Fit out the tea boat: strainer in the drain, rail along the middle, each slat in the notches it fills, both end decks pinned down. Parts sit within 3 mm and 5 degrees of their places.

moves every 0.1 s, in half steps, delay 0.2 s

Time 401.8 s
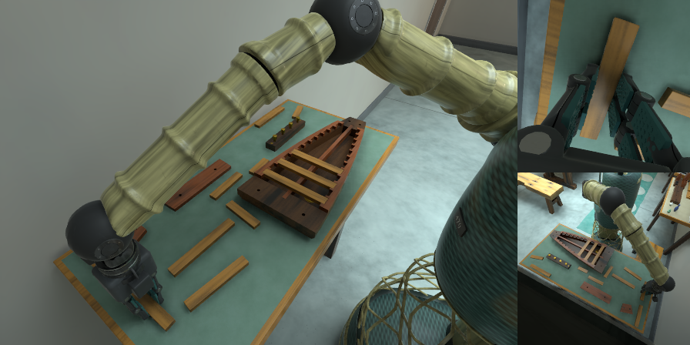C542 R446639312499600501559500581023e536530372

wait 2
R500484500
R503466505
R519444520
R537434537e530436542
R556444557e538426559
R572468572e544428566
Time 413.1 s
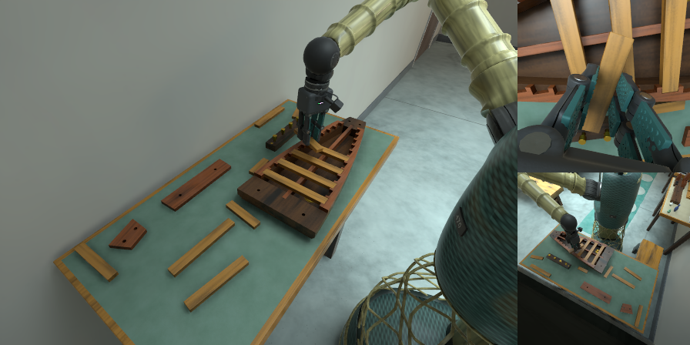C542 R547618429498600500418498443023e637531501

R568510530501464496500
R559516526502468498500
R546520521500476498500
R532522513500484498500
R516518507
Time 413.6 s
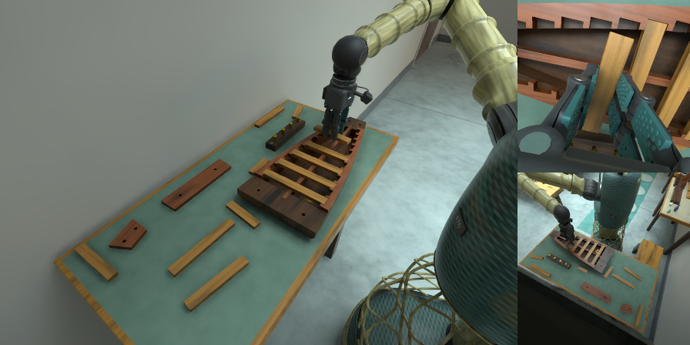C542 R563621436499600499436499423023e657548509

R506514501
R502508500502498500500
hold
hold
hold
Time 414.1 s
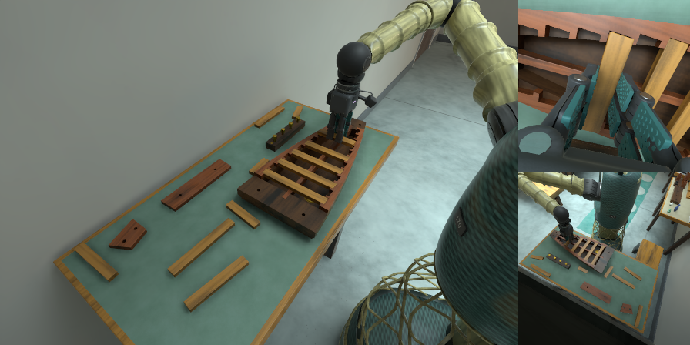C542 R565624437500600500440500420023e659551510

R500500498
R500504498
R502508498
R502510498
R500510500
R500510500
R500510500
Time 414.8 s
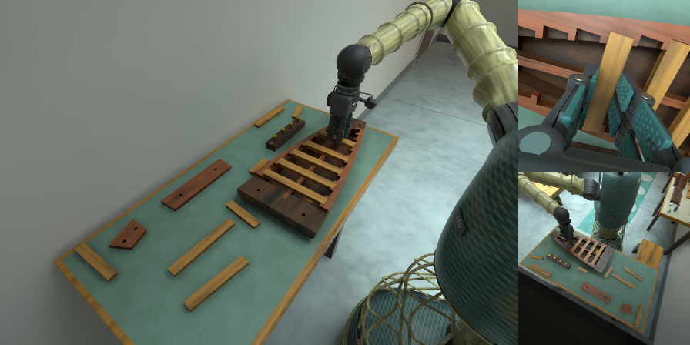C542 R565626437500600500440500420023e659552510

R500510500
R500506498
R500502498
hold
R500500500
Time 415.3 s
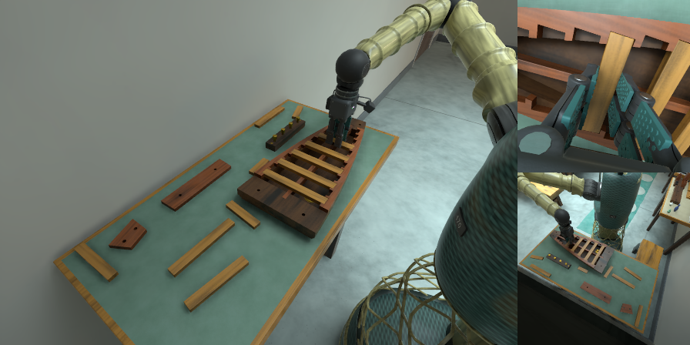C542 R565629437500600500440500420023e658552510

hold
R500500500500500500510
R500500500500500500507
hold
hold
R500492498
